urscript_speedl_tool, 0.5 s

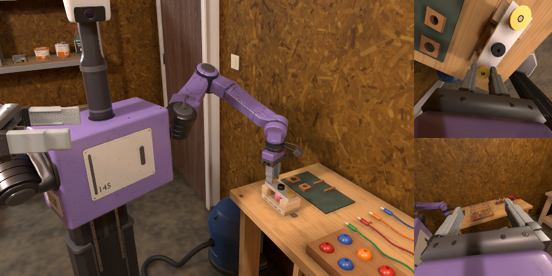R -212 186 452, 97 7 22, 22 -4 -97, 94. L 238 669 1078, 0 100 0, -69 0 -73, 29. Base. Camera 757, -1 42 91, 100 2 0

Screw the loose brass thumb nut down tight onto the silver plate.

speedl(in_tool([0.000, 0.000, 0.000, 0.00, 0.00, 0.00]), a=5) # right
rq_move(0) # right
speedl(in_tool([-0.001, -0.002, 0.000, -0.01, -0.02, 2.05]), a=5) # left
rq_move(255) # left
set_base([0.000, 0.000, 0.000])
